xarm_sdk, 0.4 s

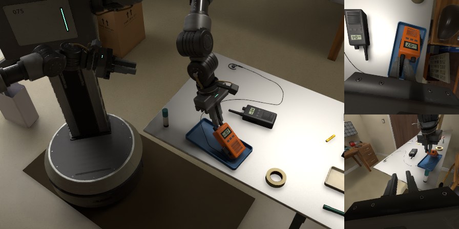R 339 283 1071, 13 94 -32, 99 -12 7, 24. L 556 527 984, 26 20 -95, 61 -79 0, 11. Camera 1303 266 1934, -64 10 -76, 19 98 -4
right.set_servo_cartesian([339.2, 283.5, 1070.5, 168.4, -71.0, 94.1])
right.set_gripper_position(185)
left.set_servo_cartesian([556.4, 526.8, 984.2, -179.9, -18.9, 37.7])
left.set_gripper_position(89)

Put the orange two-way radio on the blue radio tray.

right.set_servo_cartesian([339.5, 283.3, 1070.9, 168.3, -71.0, 94.2])
left.set_servo_cartesian([534.9, 509.8, 937.2, -179.9, -8.4, 37.8])
left.set_gripper_position(12)
